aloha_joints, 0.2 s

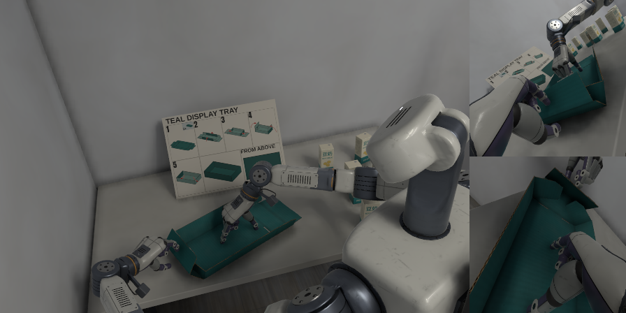R joints 59 13 -61 62 78 -63 -43, 625 19 11, 1 1 -100, 21 98 1, 75, tips 15 -16 121, 15 104 124, 6 44 74, -10 40 66, -21 39 60. L joints 50 42 -46 55 131 -70 -89, 636 249 68, 16 -55 -82, -22 79 -57, 22, tips 15 -21 125, 15 -73 125, 6 -44 75, -9 -40 66, -21 -39 60. Torso joints 640. Base. Camera -223 536 987, 70 -45 -56, -60 -80 -11
[0.877, 0.733, -0.803, 0.958, 2.291, -1.228, -1.555, 0.23, 0.015, -0.021, 0.125, 0.015, -0.073, 0.125, 0.006, -0.044, 0.075, -0.009, -0.040, 0.066, -0.021, -0.039, 0.060, 1.038, 0.227, -1.067, 1.084, 1.366, -1.100, -0.742, 0.78, 0.015, -0.016, 0.121, 0.015, 0.104, 0.124, 0.006, 0.044, 0.074, -0.010, 0.040, 0.066, -0.021, 0.039, 0.060, 0.640, 0.000, 0.000, 0.000]

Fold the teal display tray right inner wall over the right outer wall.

[0.872, 0.709, -0.816, 0.995, 2.275, -1.175, -1.528, 0.23, 0.015, -0.021, 0.124, 0.014, -0.072, 0.125, 0.006, -0.044, 0.074, -0.009, -0.040, 0.066, -0.021, -0.039, 0.059, 1.018, 0.215, -1.072, 1.039, 1.373, -1.091, -0.785, 0.62, 0.014, -0.007, 0.123, 0.018, 0.091, 0.127, 0.006, 0.044, 0.074, -0.010, 0.040, 0.067, -0.021, 0.039, 0.060, 0.639, 0.000, 0.000, 0.000]
